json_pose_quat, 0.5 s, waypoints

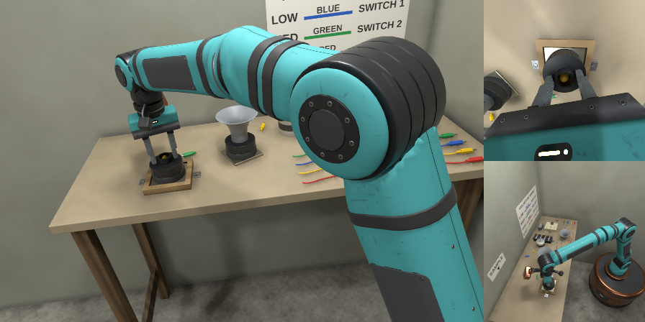R 780 359 73, 0 -1 -100, -8 100 -1, 44. Camera 9 295 514, 83 -14 -55, -24 -96 -11
{"arm": {"position": [0.780, 0.359, 0.073], "rotation": [0.001, 0.039, -0.999, 0.003], "gripper": 0.044}}

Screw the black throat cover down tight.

{"arm": {"position": [0.780, 0.358, 0.072], "rotation": [0.001, 0.588, -0.809, -0.002]}}
